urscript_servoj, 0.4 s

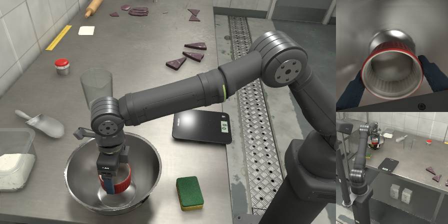R joints -17 55 48 0 77 17, 698 210 942, 0 0 -100, 0 -100 0, 89. Camera 540 644 1581, 3 -75 -66, -99 -9 5
servoj([-0.2995, 0.9578, 0.8444, 0.0010, 1.3365, 0.2994])
rq_move(48)

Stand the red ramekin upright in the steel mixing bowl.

servoj([-0.3002, 1.0044, 0.8705, 0.0005, 1.2726, 0.3001])
rq_move(71)
